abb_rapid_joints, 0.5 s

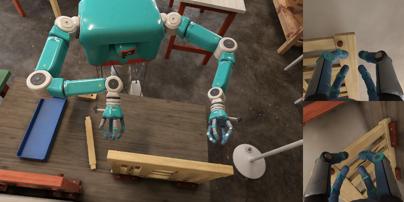R joints 84 40 -64 108 26 -98 -19, 602 -134 241, 87 -18 -47, 7 97 -24, 32, tips 0 -23 123, 22 0 123, 0 22 123, -22 0 123. L joints 78 67 -72 87 -35 -18 -12, 725 274 330, 92 -37 10, 17 63 76, 32, tips 0 23 123, 22 0 123, 0 -23 123, -23 0 123. Torso joints 331. Base. Camera 861 -140 1026, -44 23 -87, 23 96 14
T_ROB_R: MoveAbsJ [83.6,40.2,-64.2,107.5,26.1,-97.6,-19.1], vmax, fine, tool0;
T_ROB_R: g_MoveTo 31.7;
T_ROB_R: Set_thumb [0.0,-22.9,123.4];
T_ROB_R: Set_index [22.3,0.0,123.2];
T_ROB_R: Set_middle [0.0,22.2,123.2];
T_ROB_R: Set_ring [-22.3,0.0,123.2];
T_ROB_L: MoveAbsJ [77.8,66.9,-71.5,86.8,-35.3,-17.9,-11.9], vmax, fine, tool0;
T_ROB_L: g_MoveTo 31.9;
T_ROB_L: Set_thumb [0.0,22.6,123.1];
T_ROB_L: Set_index [22.4,0.0,122.8];
T_ROB_L: Set_middle [0.0,-22.7,122.8];
T_ROB_L: Set_ring [-22.7,0.0,122.8];
Set_torso [331.2];
Set_base [0.0,0.0,0.0];

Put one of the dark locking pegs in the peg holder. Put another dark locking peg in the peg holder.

T_ROB_R: MoveAbsJ [89.5,37.3,-75.0,104.2,14.7,-100.1,-26.5], vmax, fine, tool0;
T_ROB_R: g_MoveTo 31.6;
T_ROB_R: Set_index [22.6,0.0,123.3];
T_ROB_R: Set_middle [0.0,22.6,123.3];
T_ROB_R: Set_ring [-22.6,0.0,123.3];
T_ROB_L: MoveAbsJ [83.1,60.8,-79.7,80.1,-23.9,-19.7,-14.7], vmax, fine, tool0;
T_ROB_L: g_MoveTo 32.2;
T_ROB_L: Set_thumb [0.0,23.3,123.0];
T_ROB_L: Set_index [22.7,0.0,123.0];
T_ROB_L: Set_middle [0.0,-23.0,122.9];
T_ROB_L: Set_ring [-23.0,0.0,122.9];
